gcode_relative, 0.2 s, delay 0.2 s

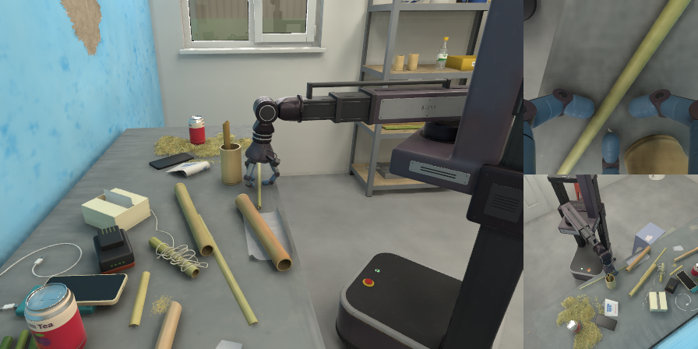R 480 465 802, 9 8 -99, 75 64 13, 37, tips 0 -26 132, 24 14 133, -23 13 132. Camera -164 1210 1295, 58 -70 -42, -77 -64 0

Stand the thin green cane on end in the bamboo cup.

G91 G1 X0.0 Y0.0 Z0.0 A0.0 B0.0 C0.0 S28.0
M100 (thumb) 0.0 2.2 -0.3
M100 (index) -2.1 -1.6 -0.1
M100 (middle) 2.1 -1.1 -0.1
